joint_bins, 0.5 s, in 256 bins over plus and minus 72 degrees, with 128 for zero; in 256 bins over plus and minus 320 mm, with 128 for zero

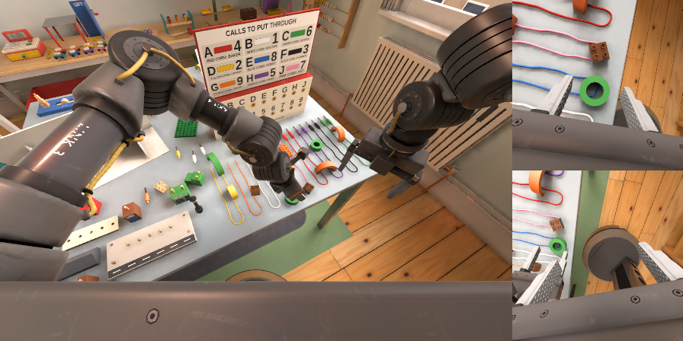R joints 126 41 -117 141 -68 15 47, 370 -265 232, 0 0 -100, -64 -77 0, 110. L joints 96 -7 -120 104 -37 -21 -50, 437 -129 72, 21 -44 -87, -90 -43 0, 69. Torso joints 678. Base. Head 0 55. Camera 122 0 623, 57 0 -82, 0 -100 0

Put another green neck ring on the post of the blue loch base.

128 128 128 128 128 128 128 255 122 127 125 124 131 125 123 159 128 128 128 128 128 128
